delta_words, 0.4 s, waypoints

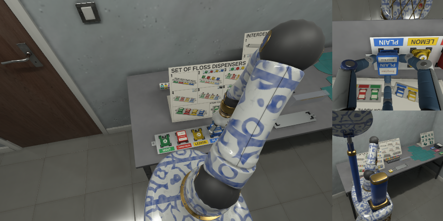R 257 745 383, 0 100 1, -94 0 33, 52, tips 0 -34 146, 30 17 146, -29 17 146. Base. Head -10 57. Camera 798, 0 83 55, 100 0 0

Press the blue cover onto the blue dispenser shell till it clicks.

R left 4 down 3 away 2 tipnear 2 tipright 3 close 15t500508497i489493497m510495497 B500500500
